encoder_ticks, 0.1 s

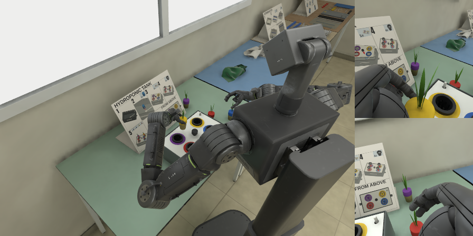R joints 32 72 -56 133 30 -31 103, 444 -139 202, 11 75 -65, 99 -14 0, 54, tips 12 6 105, 20 72 105, 5 72 105, -8 34 56, -18 33 50. L joints 6 43 -8 125 70 -64 36, 439 147 205, -13 -69 -71, -98 18 0, 23, tips 13 -13 105, 13 -61 106, 5 -38 53, -8 -36 47, -18 -35 43. Torso joints 829. Base. Camera -264 518 947, 66 -32 -68, -44 -90 0
2415,2867,1409,3559,2388,1690,3217,54,12,6,105,20,72,105,5,72,105,-8,34,56,-18,33,50,2117,2535,1961,3466,2843,1325,2460,23,13,-13,105,13,-61,106,5,-38,53,-8,-36,47,-18,-35,43,829,0,0,2048

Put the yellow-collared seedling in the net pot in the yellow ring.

2415,2868,1409,3559,2388,1691,3217,54,13,6,105,20,72,106,5,72,105,-8,34,56,-18,33,50,2267,2436,1815,3374,2817,1290,2421,8,14,-27,102,14,-47,103,5,-38,53,-8,-36,47,-18,-34,44,829,0,0,2048
